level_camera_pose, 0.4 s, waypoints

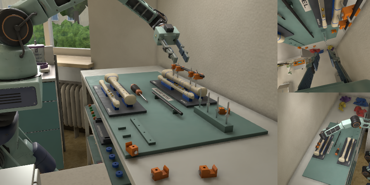R 160 156 982, 27 47 -84, 95 0 31, 37. Base. Camera 357, 0 29 96, 100 0 0
R540539495527547416595500531037 B500500500

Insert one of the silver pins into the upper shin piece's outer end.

R549546478512592462595501531034
